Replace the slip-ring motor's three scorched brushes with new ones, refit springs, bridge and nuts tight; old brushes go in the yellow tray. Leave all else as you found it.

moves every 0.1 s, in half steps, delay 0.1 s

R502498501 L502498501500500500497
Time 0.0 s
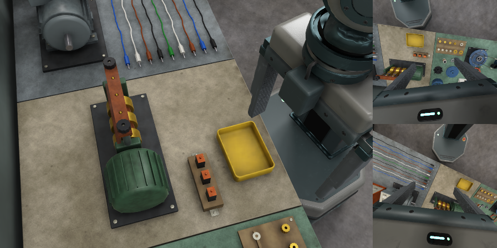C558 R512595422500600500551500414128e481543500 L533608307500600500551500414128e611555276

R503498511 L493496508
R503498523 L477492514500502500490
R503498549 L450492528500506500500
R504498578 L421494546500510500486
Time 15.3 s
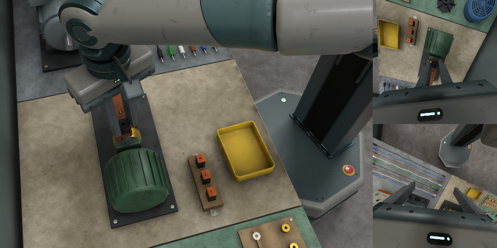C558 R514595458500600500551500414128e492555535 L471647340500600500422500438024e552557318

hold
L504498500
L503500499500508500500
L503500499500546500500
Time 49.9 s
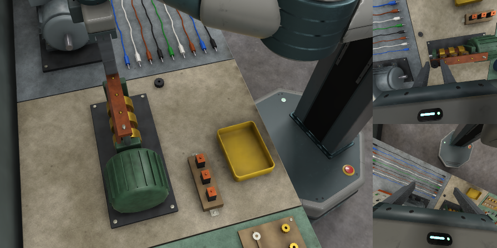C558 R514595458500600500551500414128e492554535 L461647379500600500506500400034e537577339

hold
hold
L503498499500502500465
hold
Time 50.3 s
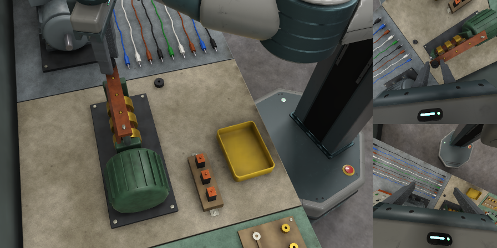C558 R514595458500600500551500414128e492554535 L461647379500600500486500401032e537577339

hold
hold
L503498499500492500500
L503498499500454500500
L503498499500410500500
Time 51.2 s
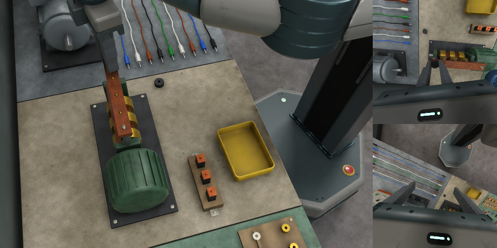C558 R514595459500600500551500414128e492554535 L461647379500600500556500417024e537576339

L503496499500364500500
L503496499500364500500
L505496499500364500500
L505496499500362500500
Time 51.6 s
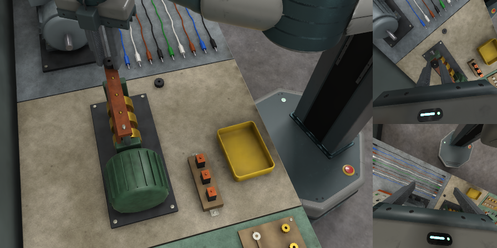C558 R514595458500600500551500414128e492555535 L461647379500600500599500485024e537574339

L505496499500362500500
L505496499500362500500
L505496499500364500500
L505494499500364500500
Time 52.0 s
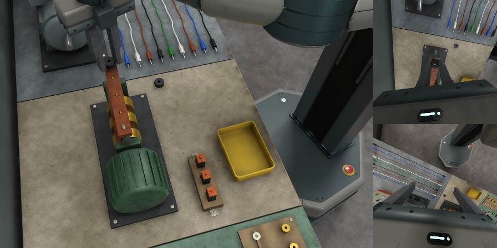C558 R514595459500600500551500414128e492554535 L461647379500600500577500563024e537572340

L504494500500364500500
L504494500500364500500
L504494500500362500500e498484515
L504494500500362500500
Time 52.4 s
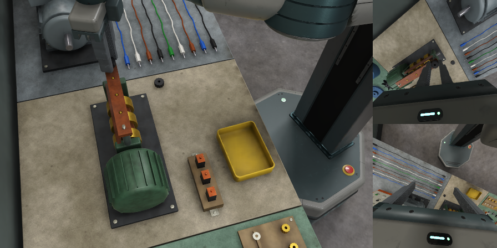C558 R514595458500600500551500414128e492554535 L461647379500600500496500600024e537569341

L504494500500362500500
L504494500500364500500
L504494500500364500500
L504492500500364500500
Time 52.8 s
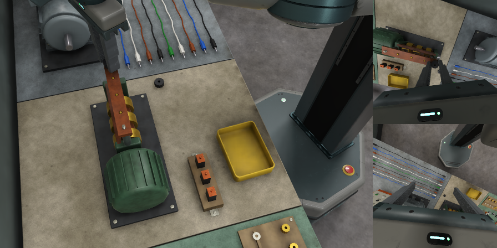C558 R514595458500600500551500414128e492554535 L461647379500600500430500572024e537567342

L504492500500364500500
L504492500500364500500
L504492500500364500500
L504492500500370500500
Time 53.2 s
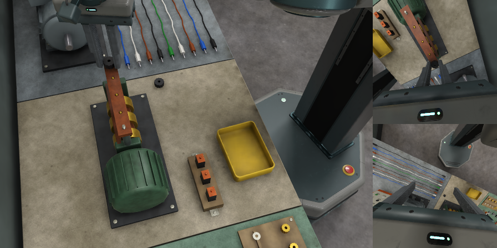C558 R514595458500600500551500414128e492554535 L461647379500600500401500487024e538563343

L504492500500408500500
hold
hold
L504492500500496500500
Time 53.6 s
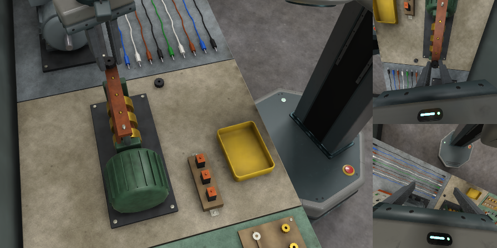C558 R514595458500600500551500414128e492554535 L461647379500600500414500450024e538562344

hold
hold
L504492500500500500510
hold
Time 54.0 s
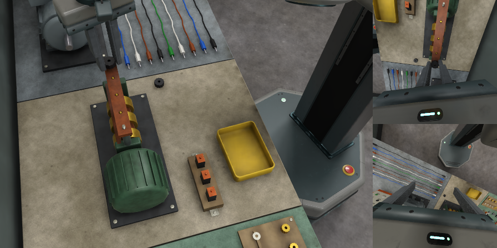C558 R514595458500600500551500414128e492554535 L461647379500600500414500449024e538562344

hold
hold
L502502497500508500500
L502500497500546500500
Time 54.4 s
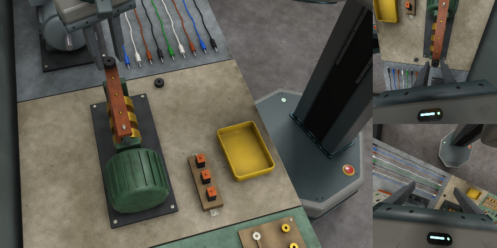C558 R514595459500600500551500414128e492554535 L461646379500600500414500450034e538562344

L503498499500590500500
L504498500500622500500
L504498500500632500500
L504500498500636500500
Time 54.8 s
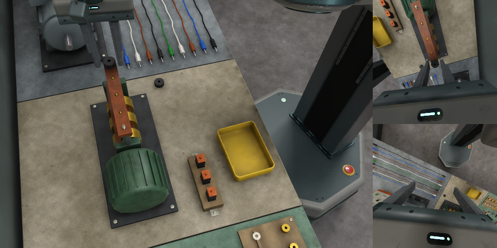C558 R514595458500600500551500414128e492554535 L461646379501600500400501500034e537563344

L503500499502636501500
L503498499502636501500e498514499
L503498499500636500500
L503498499499638502500
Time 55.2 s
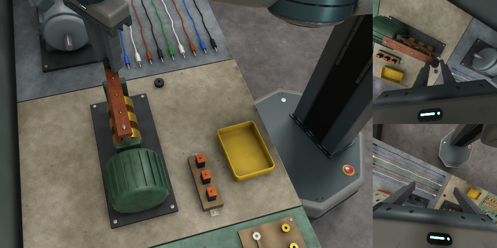C558 R514595458500600500551500414128e492554535 L461646379501600500432500573034e537567342

L504498500500638500500
L504498498500636500500
L504498498500636500500
L504500498500636500500
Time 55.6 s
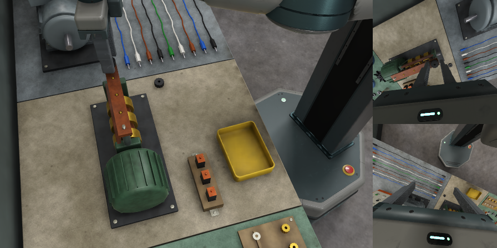C558 R514595459500600500551500414128e492554535 L461646379501600500508500600034e537569341

L504500500500636500500
L504498500500636500500
L503498499500638500500
L503498499500638500500
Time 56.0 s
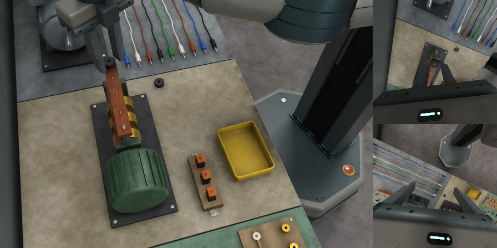C558 R514595458500600500551500414128e492554535 L461647379500600499579500561034e537572340

L503500499500636500500
L504498500500636500500
L504498500500636500500
L503498499500636500500
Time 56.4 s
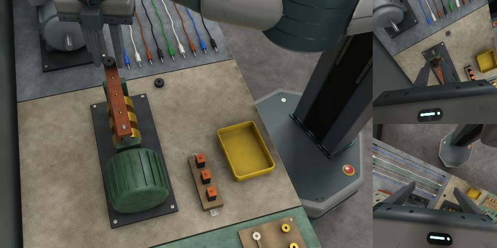C558 R514595458500600500551500414128e492554535 L461647379500600500599500483034e537574339

L503500499500636500500
L503498499500638500500
L503498499500638500500
L504498500500636500500
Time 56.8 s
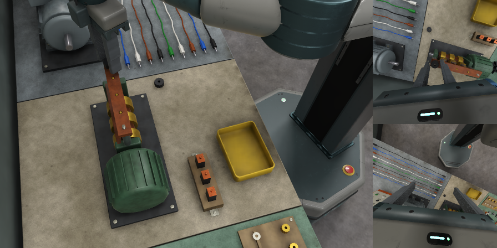C558 R514595458500600500551500414128e492554535 L461647379500600500545500411034e537576339

L503498499500628500500
L504500498498590499500
L503498499500548500500
L504498500
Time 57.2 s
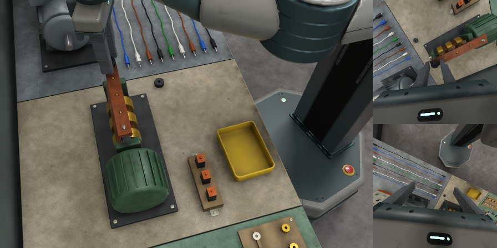C558 R514595458500600500551500414128e492554535 L461647379500600500489500401034e537577339

L504498500500504500465
hold
hold
hold
L504498500500492500500
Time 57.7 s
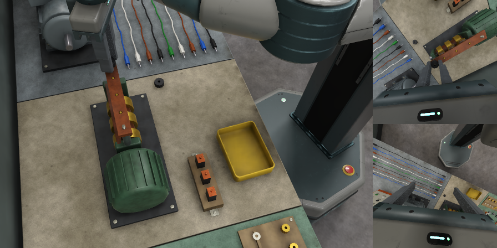C558 R514595458500600500551500414128e492554535 L461647379500600500485500401024e537578339

L504498500500452500500
L504498500500410500500e497490510
L504496500500378500500
L504496500500368500500
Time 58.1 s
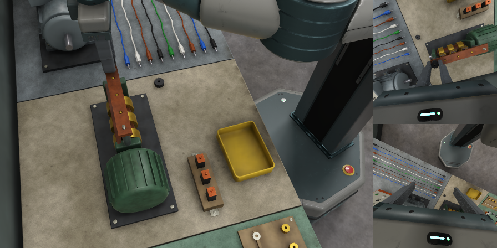C558 R514595458500600500551500414128e492554535 L461647379500600500528500404024e537576339

L504496500500364500500
L504496500500364500500
L504496500500364500500
L504496500500364500500
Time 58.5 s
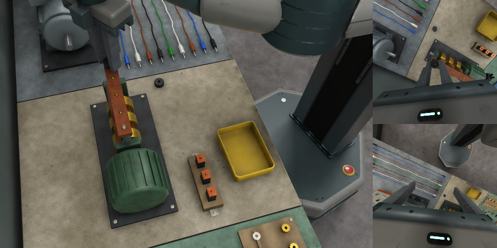C558 R514595458500600500551500414128e492554535 L461647379500600500590500456024e537574339

L504496500500362500500
L504496500500362500500
L504494500500362500500
L504494500500364500500
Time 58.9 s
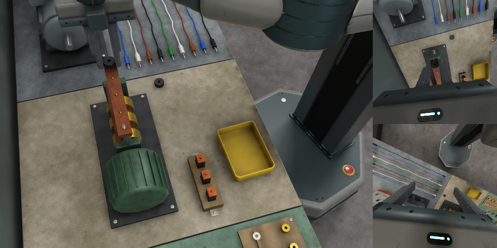C558 R514595458500600500551500414128e492554535 L461647379500600500593500536024e537573340

L504494500500364500500
L504494500500364500500
L504494500500364500500e496488514
L504494500500362500500
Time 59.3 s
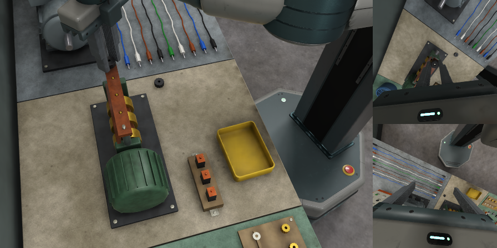C558 R514595458500600500551500414128e492554535 L461647379501600500536500593024e537571340

L504494500500362500500
L504494500500362500500
L504494500500364500500
L504492500500364500500
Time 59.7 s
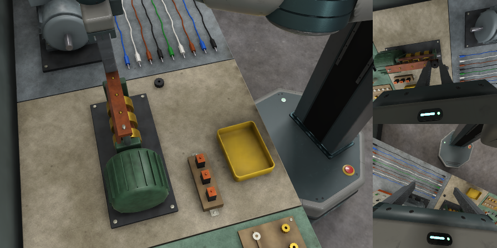C558 R514595458500600500551500414128e492554535 L461647379500600500465500594024e537569341

L504492500500364500500
L504492500500364500500
L504492500500362500500e499480518
L504492500500362500500
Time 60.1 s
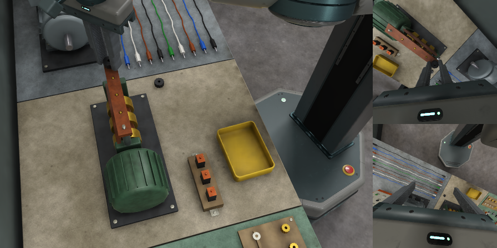C558 R514595458500600500551500414128e492554535 L461647379500600501404500528024e538565342

L504492500500362500500
L504492500500372500500
L504492500500410500500
L504492500500454500500
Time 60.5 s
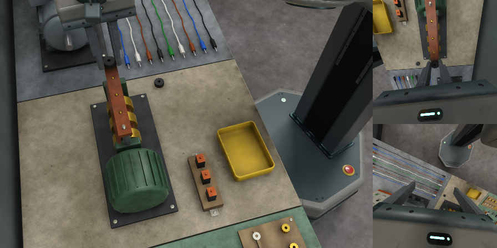C558 R514595458500600500551500414128e492555535 L461647379500600500411500455024e538561344

hold
L504492500500496500500
hold
hold
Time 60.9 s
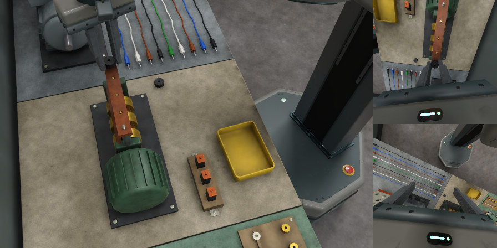C558 R514595458500600500551500414128e492554535 L461647379500600500414500449024e538561344

L504492500500500500510
hold
hold
hold
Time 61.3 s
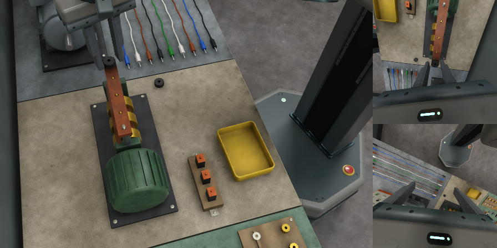C558 R514595459500600500551500414128e492554535 L461646379500600500414500448034e538561344

L502500497500508500500
L502500497500548500500
L504498498500592500500
L505498499500622500500
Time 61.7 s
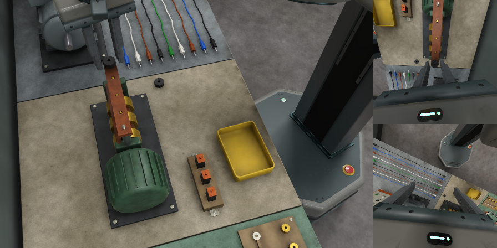C558 R514595458500600500551500414128e492555535 L461646379500600500404500471034e538562344

L504498500500632500500
L504500500500636500500
L503500499500636500500
L503498499500636500500
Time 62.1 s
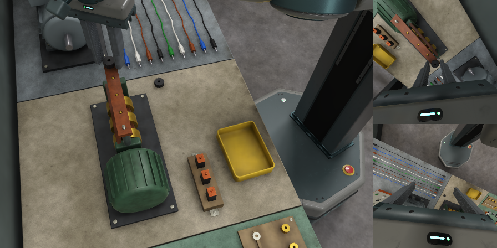C558 R514595458500600500551500414128e492555535 L461646379501600500413500549034e537566342

L503498499500636500500
L503498499500636500500
L504498498500636500500
L504498498502636501500
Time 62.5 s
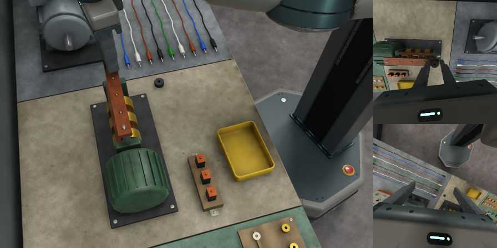C558 R514595458500600500551500414128e492555535 L461646379501600500467500594034e537568342

L503498499502638501500
L504498498500638500500
L504498500500636500500
L504500500500636500500
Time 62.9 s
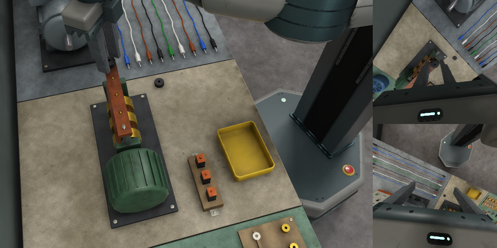C558 R514595458500600500551500414128e492555535 L461646379500600500548500588034e537571340

L504500500500636500500e498508503
L503500499500636500500
L503498499500636500500
L503498499500638500500
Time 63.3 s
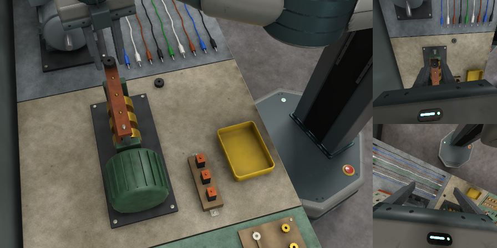C558 R514595458500600500551500414128e492554535 L461647379500600500597500524034e537572340

L503498499500638500500
L503498499500638500500
L504498500500636500500
L504498500500636500500
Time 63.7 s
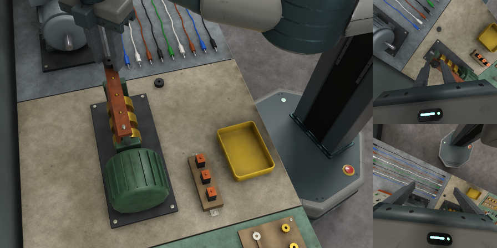C558 R514595458500600500551500414128e492554535 L461647379500600500583500444034e537574339

L503498499500636500500
L503498499500636500500
L503498499500630500500
L504498498500590500500
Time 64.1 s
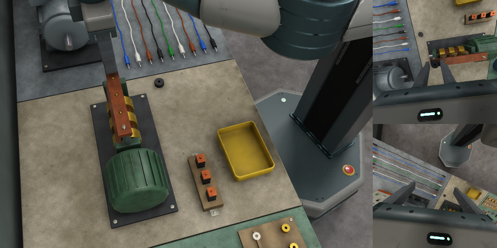C558 R514595458500600500551500414128e492554535 L461647379500600500506500400034e537577339

L505500499500546500500
L504498500
L504498500500504500465
hold
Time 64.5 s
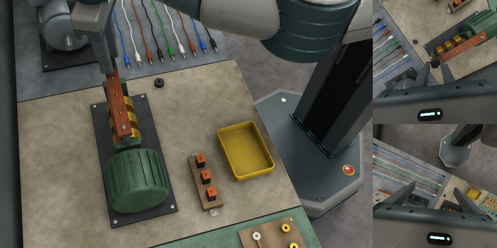C558 R514595458500600500551500414128e492554535 L461647379500600500486500401034e537577339

hold
hold
L503498499500492500500
L503498499500454500500
L503498499500410500500
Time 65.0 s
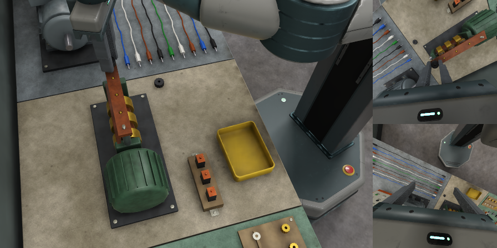C558 R514595458500600500551500414128e492554535 L461647379500600500489500401024e537577339

L503496499500378500500
L503496499500368500500
L503496499500364500500
L503496499500364500500e499490509
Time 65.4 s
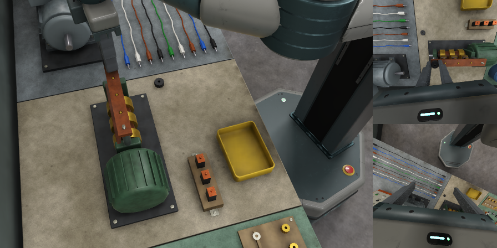C558 R514595458500600500551500414128e492554535 L461647379500600500547500412024e537576339

L503496499500362500500
L503496499500362500500
L504496498500364500500
L504496498500364500500
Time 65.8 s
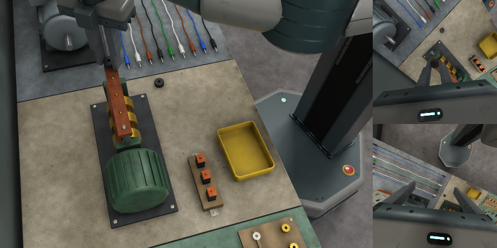C558 R514595459500600500551500414128e492554535 L461647379500600500597500475024e537574340

L505494499500364500500
L505494499500362500500
L505494499500362500500
L505494499500364500500
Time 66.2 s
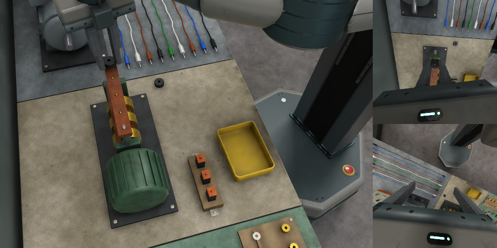C558 R514595459500600500551500414128e492554535 L461647379500600500584500555024e537573340

L505494499500364500500e495484516
L505494499500364500500
L505494499500362500500
L505494499500362500500
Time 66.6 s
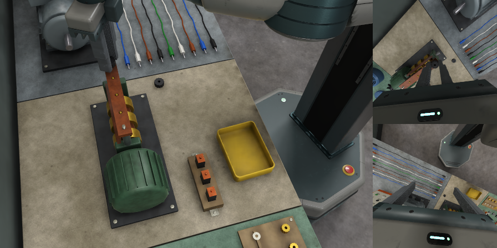C558 R514595459500600500551500414128e492554535 L461647379500600500506500600024e537569341

L504492500500362500500
L504492500500364500500
L504492500500364500500
L504492500500364500500
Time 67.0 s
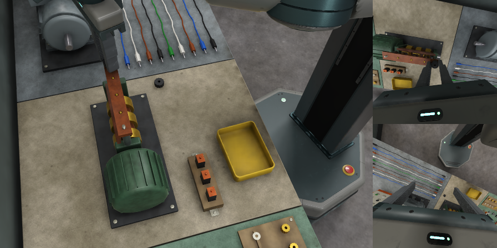C558 R514595458500600500551500414128e492554535 L461647379500600500430500572024e537567342

L504492500500364500500
L504492500500364500500
L504492500500362500500
L504492500500370500500
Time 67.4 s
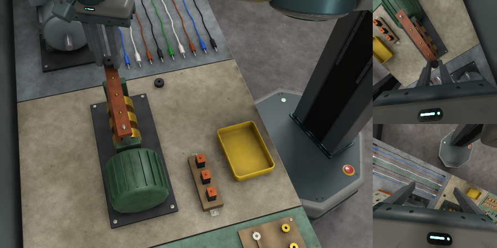C558 R514595458500600500551500414128e492554535 L461647379500600500400500508024e537565343

L504492500500408500500
hold
hold
hold
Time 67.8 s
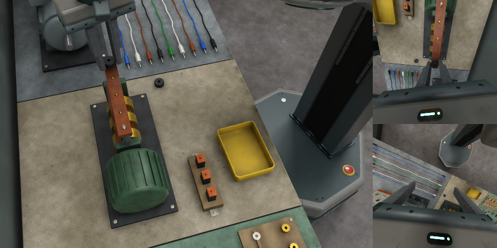C558 R514595458500600500551500414128e492554535 L461647379500600500413500450024e538562344

hold
L504492500500500500510
hold
hold
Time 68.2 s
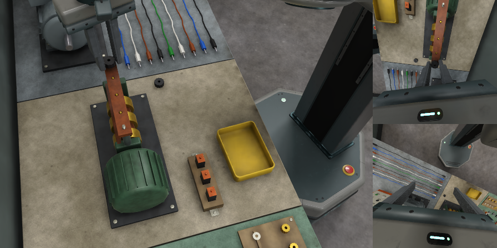C558 R514595458500600500551500414128e492554535 L461646379500600500414500449034e538562344

hold
L503500499500506500500
L503500499500542500500
L503498499500584500500
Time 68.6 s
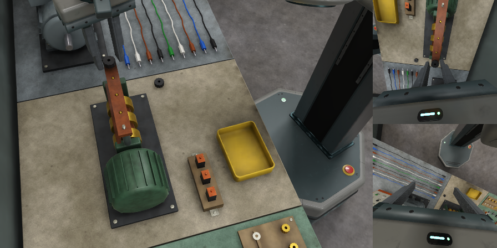C558 R514595459500600500551500414128e492554535 L461646379500600500413500451034e538562344

L504498498500614500500
L504500498500624500500
L504500498502626501500
L503500499500628500500
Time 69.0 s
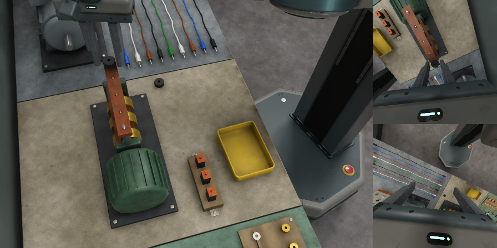C558 R514595458500600500551500414128e492554535 L461646379501600500401501515034e537565343

L504498500500628500500
L504498500500628500500e496516502
L504498498500628500500
L504498498502628501500
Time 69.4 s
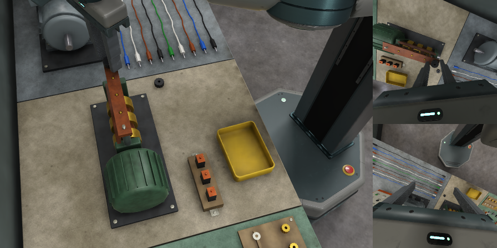C558 R514595459500600500551500414128e492554535 L461646379501600500448501586034e537568342

L503500499502626501500
L503500499500626500500
L504500500500628500500
L503498499500628500500
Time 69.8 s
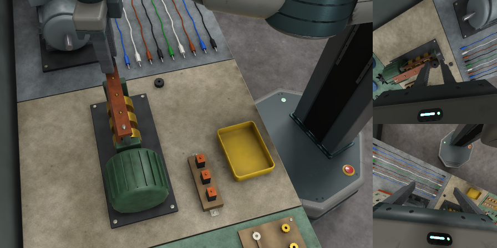C558 R514595458500600500551500414128e492554535 L461646379501600500523500597034e537571341

L503498499500628500500
L504498498500628500500
L505498499500628500500
L503498499500628500500
